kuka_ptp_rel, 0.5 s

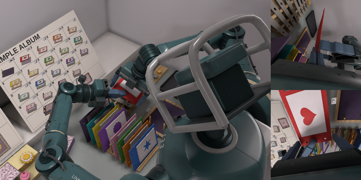R joints 90 54 -89 121 -104 72 -36, 456 -160 167, 34 20 -92, -90 -21 -38, 110. L joints 72 4 -79 53 140 -70 -8, 468 -151 162, -44 -83 -34, -34 -20 92, 2. Torso joints 376. Base. Camera -147 456 1037, 48 -53 -70, -74 -67 0

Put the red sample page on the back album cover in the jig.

R: PTP_REL {A1 -0.30, A2 -0.44, A3 -0.32, A4 -0.17, A5 -0.98, A6 -0.09, A7 0.31}
R: GRIP(96.0)
L: GRIP(0.0)
